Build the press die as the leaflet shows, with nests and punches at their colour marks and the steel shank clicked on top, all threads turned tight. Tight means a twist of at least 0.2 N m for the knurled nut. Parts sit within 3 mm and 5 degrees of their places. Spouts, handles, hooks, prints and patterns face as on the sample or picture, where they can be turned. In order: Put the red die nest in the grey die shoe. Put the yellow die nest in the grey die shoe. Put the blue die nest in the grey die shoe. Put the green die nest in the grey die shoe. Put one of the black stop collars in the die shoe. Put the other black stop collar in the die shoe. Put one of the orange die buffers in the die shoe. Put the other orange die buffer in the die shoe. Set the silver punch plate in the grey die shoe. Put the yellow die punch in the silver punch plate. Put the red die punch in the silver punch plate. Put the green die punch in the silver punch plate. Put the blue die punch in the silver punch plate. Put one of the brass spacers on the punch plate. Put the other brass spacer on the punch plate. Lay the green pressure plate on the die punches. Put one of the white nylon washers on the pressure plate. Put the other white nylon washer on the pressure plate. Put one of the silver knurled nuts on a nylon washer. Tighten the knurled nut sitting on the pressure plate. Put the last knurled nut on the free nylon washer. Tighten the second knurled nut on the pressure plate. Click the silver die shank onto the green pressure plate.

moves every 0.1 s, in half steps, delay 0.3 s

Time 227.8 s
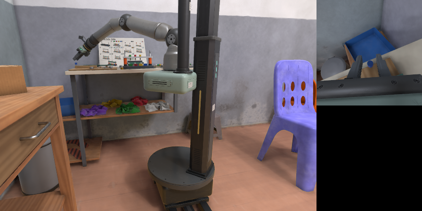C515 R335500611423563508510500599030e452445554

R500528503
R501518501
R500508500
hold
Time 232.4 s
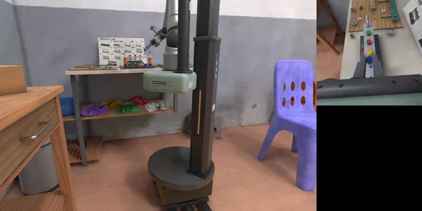C515 R473484614425563482477500597014e528395551

R501516501
R500518500
R500516500
R500522500
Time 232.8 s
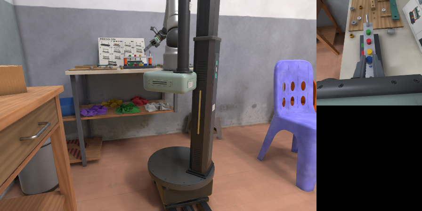C515 R473486614425563482477500597014e528395552

R500528500
R499526501
R500522500
R500514500
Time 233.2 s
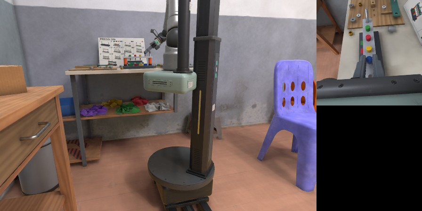C515 R473491614424563482477500597014e528397555

hold
hold
R500500500501500499513
hold
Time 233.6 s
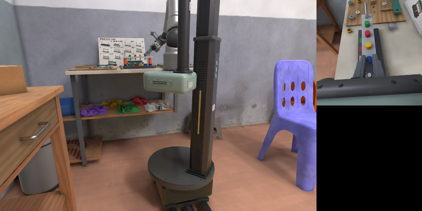C515 R473494614424563482477500597014e528398556

hold
hold
R500496500
R500486500
R499470499500500497500
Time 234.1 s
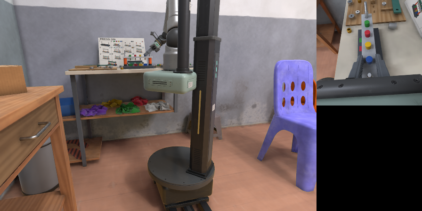C515 R473494614425563482477499597027e528398556

R494452494503500491500
R477452480504500482500
R451468461505500472500
R431490447508498466509
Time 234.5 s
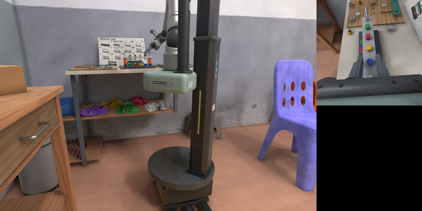C515 R473487613427566483477499597027e527395551

R426508441509498465500
R426520441509500465500
R426528441509500465500
R430534443509500465500
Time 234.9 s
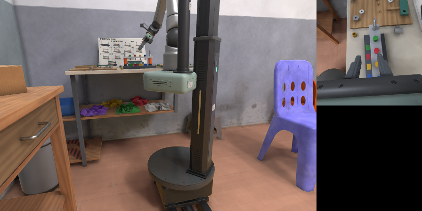C515 R459484603445582486476500597036e518388538

R431542444508500466500
R436552448508500466500e445514505
R444562454509502465500e435522512
R459566465508502469500
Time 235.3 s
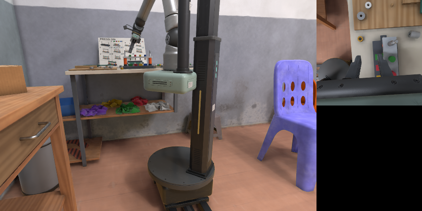C515 R443492590469595492475500597036e508388533

R474564478507500473500
R490552490504500479500
R496536496504500487500
R501520499503500494500
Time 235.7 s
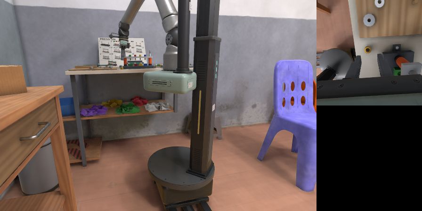C515 R434506582493600498476500597036e493393536

hold
hold
R500500500
hold
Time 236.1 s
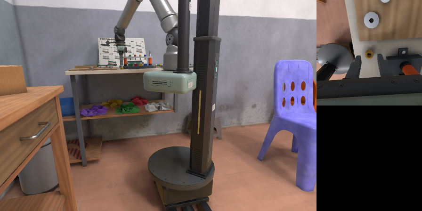C515 R433511581500600500476500597036e488396537

R500504500
R500510500499500499500
R500518500
R500526500
R500528500
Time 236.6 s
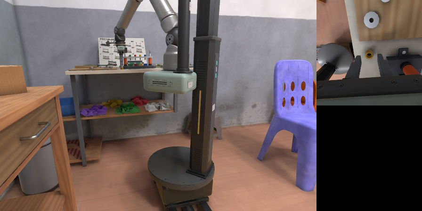C515 R433513581500600500476500597036e488396538

R500522500
R500512500
R500506500
hold
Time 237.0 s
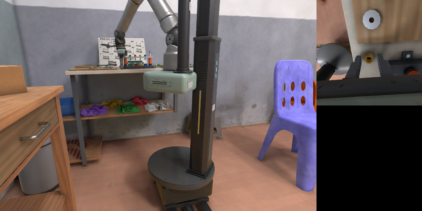C515 R433518581500600499476501597036e486398540

hold
R500500500500500500464
hold
hold
hold
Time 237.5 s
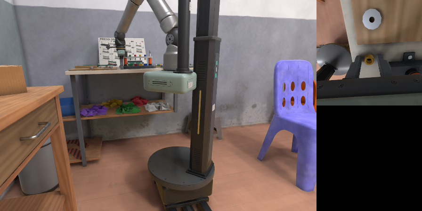C515 R433519581500600499476501597036e485399540

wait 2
R500488500
R500476500
R500456500
R500436503
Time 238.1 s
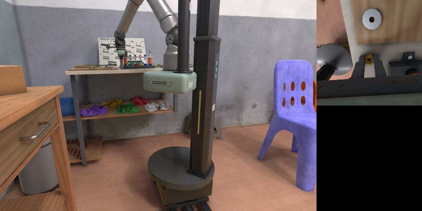C515 R433519581500600499476501597019e486398540

R502414510
R502402518
R503400531500502500500
R505406544
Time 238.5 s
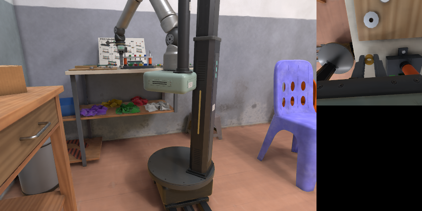C515 R433507582500600500476500597019e491394535

R508420561
R508436575e505510530
R508466572
R508492561
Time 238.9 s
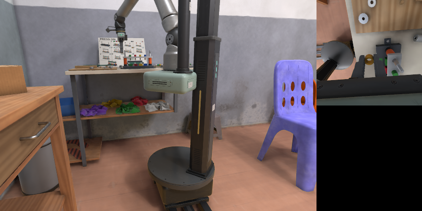C515 R434485590500600500476500597019e495392533

R503510534
R502520513
hold
hold
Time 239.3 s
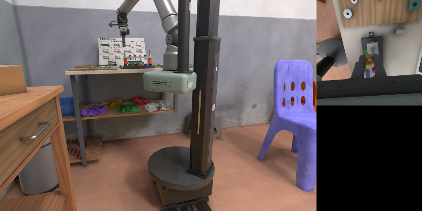C515 R436479604500600499476501597019e494395540

hold
R499510499
R499516499
R499518499
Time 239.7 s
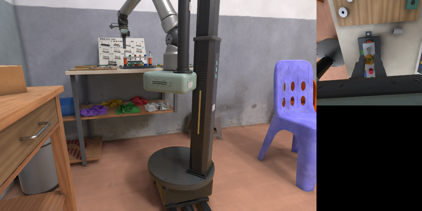C515 R436481605500600500476500597019e494395541

R500518500
R500524500
R501530499
R500534500
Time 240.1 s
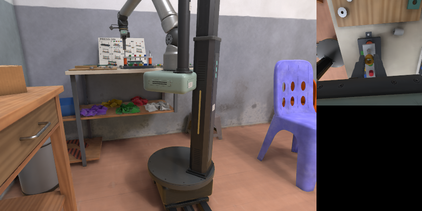C515 R436484604500600500476500597019e493396541

R500536500
R500532500
R500524500
R500512500
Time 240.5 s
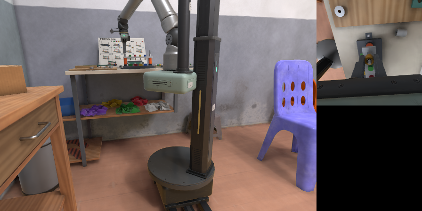C515 R436491604500600500476500597019e491397543

hold
hold
R500500500501500499513
hold
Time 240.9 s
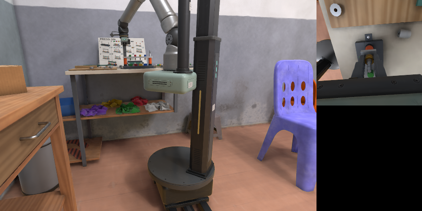C515 R436496605500600500476500597019e491398544

hold
hold
hold
R500492500
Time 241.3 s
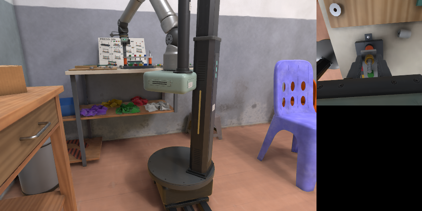C515 R436496605501600500476500597032e490398544

R499482499
R493470501
R482464502500498500500
R458470495500496500500
R435482487500494500504
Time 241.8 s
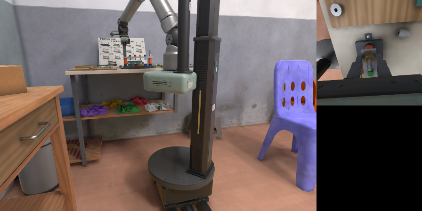C515 R436493604501600500476500597032e491398543

R416496480500494500500
R409506473500494500500
R408514469500494500500e453534510
R408516469500494500500
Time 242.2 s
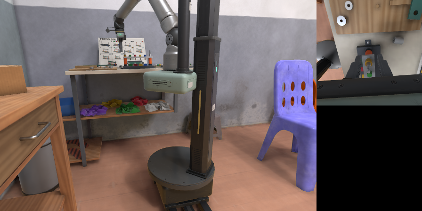C515 R425487603501600500473500596036e485401543

R409518467499494501500
R408522463500492503500
R412524464501492501500
R415530464500492500500
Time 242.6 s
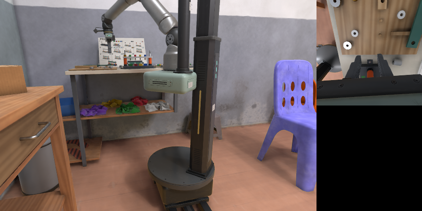C515 R404490596501600500469500595036e473410545

R422540460500494500500
R433546460500494500500
R457548467500494500500
R483550475
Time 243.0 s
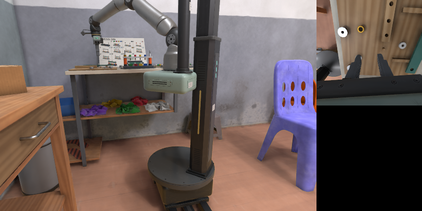C515 R384496588501600500463501593036e460422544

R497536483500498503500
R506522491
R506510497500498500500
hold
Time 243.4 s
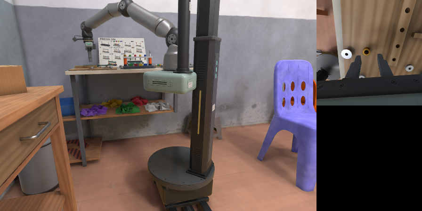C515 R376507581501600500460501592036e455426542

hold
hold
R500506500
R500514500
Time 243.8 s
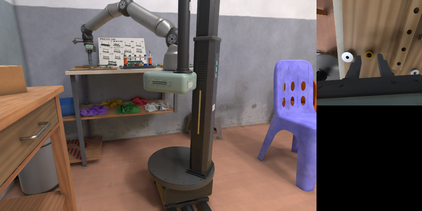C515 R377509580500600500459500591036e455426542

R500524500
R500530500
R500526500
R500516500
R500506500
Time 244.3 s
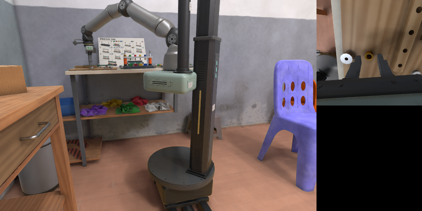C515 R377513580501600500459500591036e454428543

R500502500
R500500500500500500464
hold
hold
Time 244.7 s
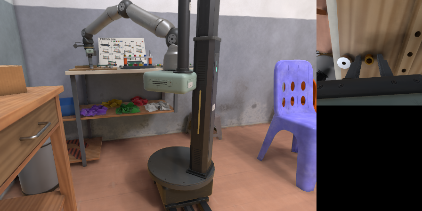C515 R377516580501600500459500591036e454428543

hold
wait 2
R500490500
R501478501
R504458501
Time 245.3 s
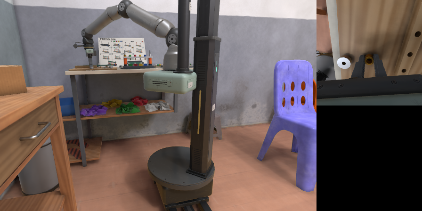C515 R377516580501600500459500591019e454428543

R509440503
R518422507e528464500
R533414512
R553418518
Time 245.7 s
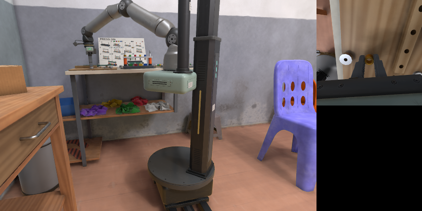C515 R378509580500600500459500591019e456425542

R570430523
R584446529500502500500
R589462531
R594474533
